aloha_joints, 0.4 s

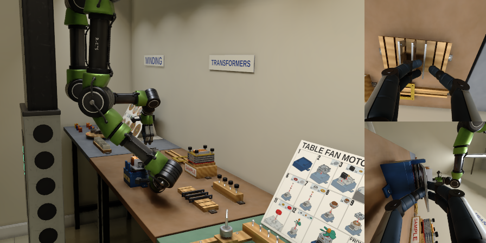R joints 27 -12 63 48 -85 -136, 264 -82 905, 2 100 9, 0 -9 100, 0, tips 0 -7 144, 12 8 146, -12 8 146. L joints -1 -9 98 -39 -89 -89, 401 284 927, 0 -2 -100, 0 100 -2, 13, tips 0 16 146, 12 -15 147, -12 -15 147. Torso joints 833. Base. Camera -217 -1375 1340, 44 88 -17, 90 -44 2
[-0.013, -0.157, 1.702, -0.681, -1.561, -1.545, 0.11, 0.000, 0.016, 0.146, 0.012, -0.015, 0.147, -0.012, -0.015, 0.147, 0.468, -0.210, 1.095, 0.840, -1.488, -2.371, 0.00, 0.000, -0.007, 0.144, 0.012, 0.008, 0.146, -0.012, 0.008, 0.146, 0.833, 0.000, 0.000, 0.000]

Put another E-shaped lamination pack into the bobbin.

[-0.037, -0.139, 1.655, -0.698, -1.555, -1.509, 0.11, 0.000, 0.016, 0.146, 0.012, -0.015, 0.147, -0.012, -0.015, 0.146, 0.392, -0.215, 1.078, 0.888, -1.429, -2.350, 0.00, 0.000, 0.019, 0.128, 0.012, -0.018, 0.130, -0.012, -0.019, 0.130, 0.833, 0.000, 0.000, 0.000]
